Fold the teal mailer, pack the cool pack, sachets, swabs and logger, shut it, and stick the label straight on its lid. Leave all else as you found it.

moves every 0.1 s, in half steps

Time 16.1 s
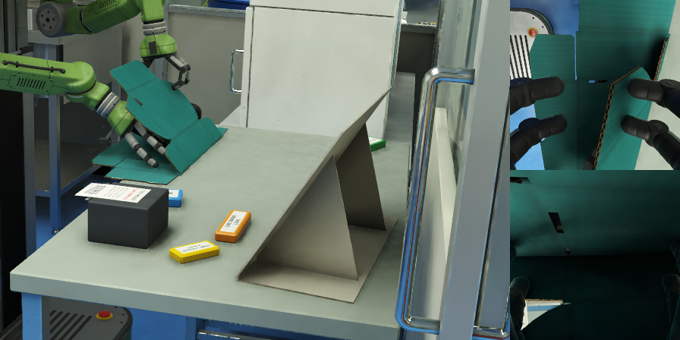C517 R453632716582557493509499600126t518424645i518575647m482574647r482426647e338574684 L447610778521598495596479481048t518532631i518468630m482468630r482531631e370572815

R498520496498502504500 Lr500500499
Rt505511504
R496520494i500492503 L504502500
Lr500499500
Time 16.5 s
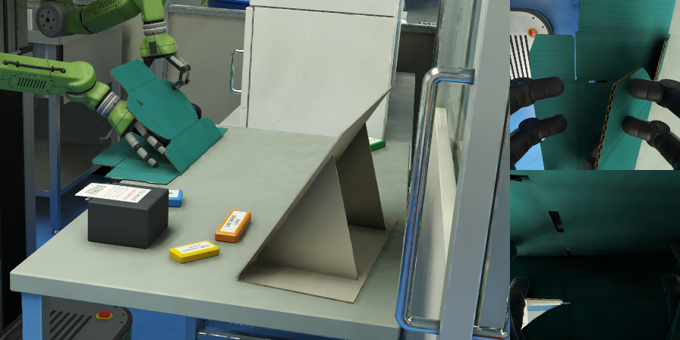C517 R453632716581558493509500600126t518424646i518575646m482574647r482426647e339574684 L447610778521598495596479481048t518532631i518468630m482468630r482532630e370572815

Rt505511504 Lr500500501
Rt505512504
Ri500491503
L518482497500502500500
Rt505512504 L546450495500504500500
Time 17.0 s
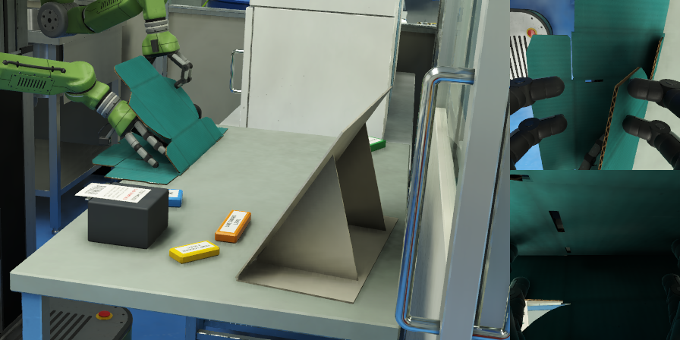C517 R453632716581557493509500600126t518425646i518575646m482574647r482426647e339574684 L450607778521598495596479480048t518532631i518468630m482468630r482533631e371572814

L571436489500504502500r500499500
R498520496500500506500t505513504i500490504 L589446482
R500520494501502516500 L595458479
R506522496502502532500 L595466481
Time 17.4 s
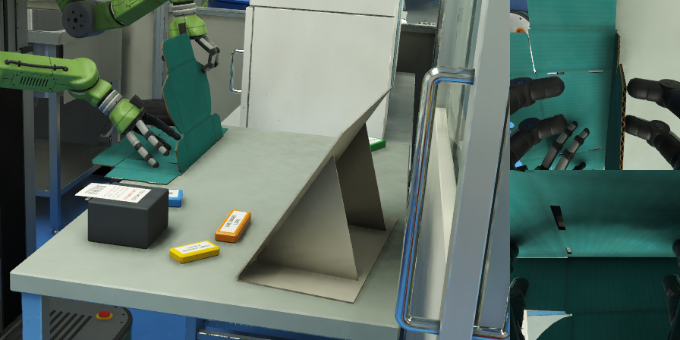C517 R454632715577563492509501600126t519426647i518576646m482574647r482426647e339574685 L468596774519598495596480479048t518532631i518468630m482468630r482532631e390570804

R510522497503502542500i500489504 L591470484r500499499
R512524499505500546500i500488504 L583472488500500498500
R512524499505500548500 L564464496
R510526501505502546500t503512504i500488504 L540448503
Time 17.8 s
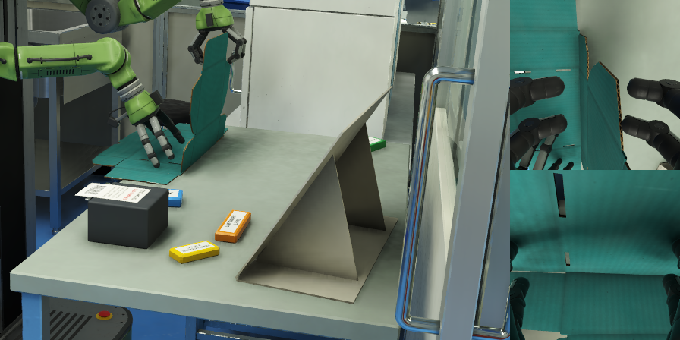C517 R456633716553585495508501600126t521425646i518575646m482574647r482426647e347577696 L483588772520598495596480479048t518532631i518468630m482468630r482532630e407565798

R510526501505502544500i500488504 L495456512500500496500
R508526499505502542500t501512504i500488504 L437488518500500494500
R506526500503502540500t501513504e543510515 L401528515499500492500e388524540
R506524500503502540500e580500521 L392560503497500492500e379544548
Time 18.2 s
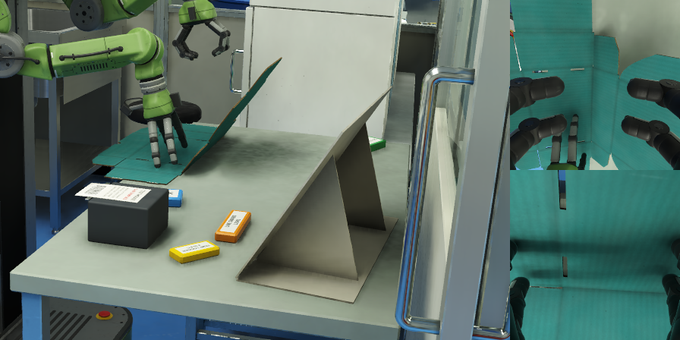C517 R458634716526597498508500600126t521425646i518574646m482574647r482426647e364579703 L469588775525597495594475479048t518532631i518468630m482468630r482532630e395564802

R506524500503502542500t500513504e585492518 L397580491497500492500e390554556
R506524498503502540500 L403592483497500492500
R504520500502504530500t499513504 L404596479497502492500
R500518500501502514500i500488504 L402594479498502494500
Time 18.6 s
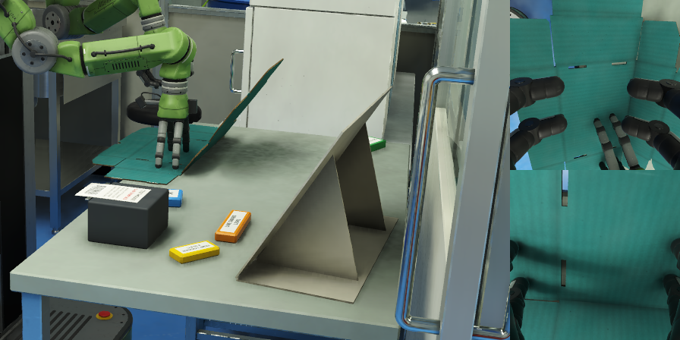C517 R459635716500600500508500600126t521426647i518574647m482574647r482426646e382577706 L448607771532595493592468479048t518532631i518468630m482468630r482532630e373574817

Rt498512504 L404594479498500494500
R496516500500502500500 L408596478497500492500
Rt498511503 L426592473497500492500
R498516500t498511503 L452588467498500494500
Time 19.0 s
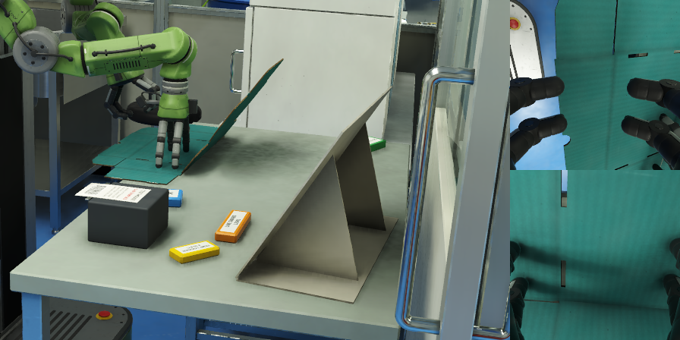C517 R458635716500600500509500600126t519427647i518573647m482574647r482425646e383577706 L430627766538592492590461479048t518532631i518468630m482468630r482532630e378572842

Rt498510503 L475582462498500494500
R498516498 L487578459498500494500
Ri500490503 L506558466498500496500
L528526476
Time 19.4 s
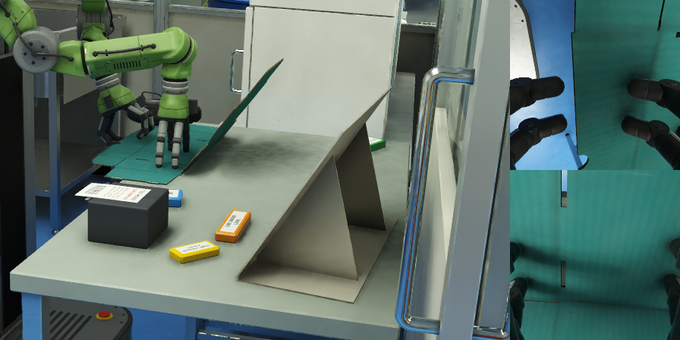C517 R458635716500600500509500600126t519427647i518573647m482574647r482425646e383577706 L429641759542591491588458480048t518532631i518468630m482468630r482532630e388577840

Rt498509503 L541498485498500504500
Rm500501500r500501501 L537478489501500508500
Rr500502501 L532464492503500514500
Rt499508503i500491504 L526456494505500518500
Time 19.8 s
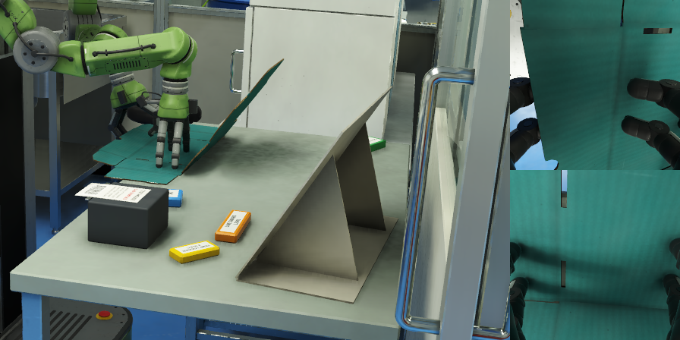C517 R458635716500600500510500600126t518427647i518573647m482574647r482426647e383577706 L436636757534594492591465479050t518532631i518466631m482466631r482532630e382579832

Ri500491503 L528452492506500522500i500501500m500501500
Rt499507502 L535454490506500524500i500503499m500503499
Ri500491503 L545462487506500524500m500504499
Rt499506502 L553470484506500524500i500505498
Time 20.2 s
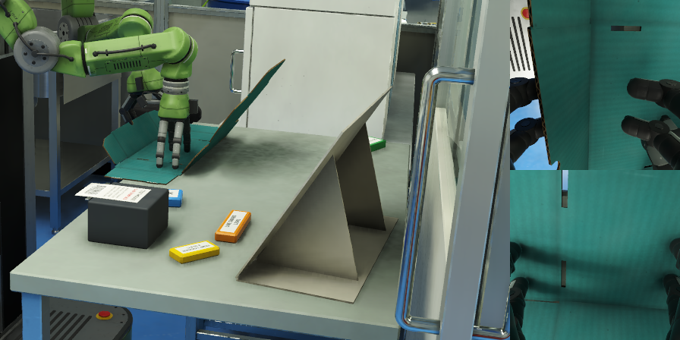C517 R459635716500600500510500599126t518427647i518573647m482574647r482426647e383577706 L443629756518598496596481478051t518532631i518465631m482465632r482532630e382581818

Rm500500499r500502500e494506498 L557482482506498524500m500506498e551496422
Ri500492503 L559496482506498522500i500506498
Rt499505502 L557508484505500518500m500506498
L555516486503500516500i500506499m500506498
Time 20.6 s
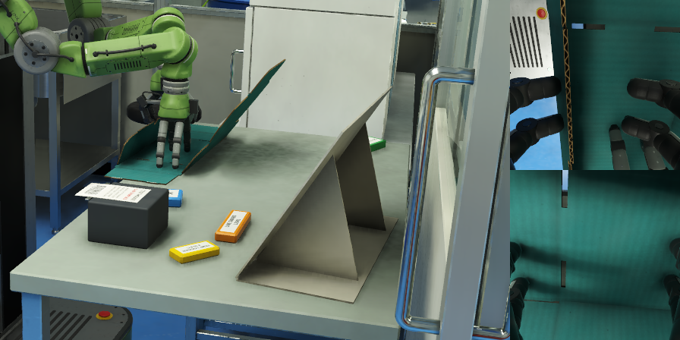C517 R459635716500600500510500599126t518427647i518573647m482574646r482426646e383577706 L454629753503600499597497478050t518532631i518466631m482466631r482532630e393580804

L541516489503500510500m500506498
Rt499504501 L522508492
Rr500501501 L496492500i500505499m500506499
Rm500500501 L474468506m500505500
